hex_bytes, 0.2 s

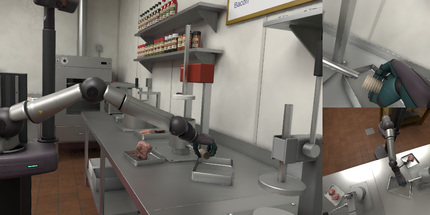R 211 326 1183, 21 90 39, 89 -34 31, 31, tips 14 22 124, 21 68 125, 4 68 125, -13 66 122, -28 65 109. Camera 1293, 1 11 99, 100 -5 0

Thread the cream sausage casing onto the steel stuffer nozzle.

7FF86786480B831749D4B800800800800800800800800800800800800800800800
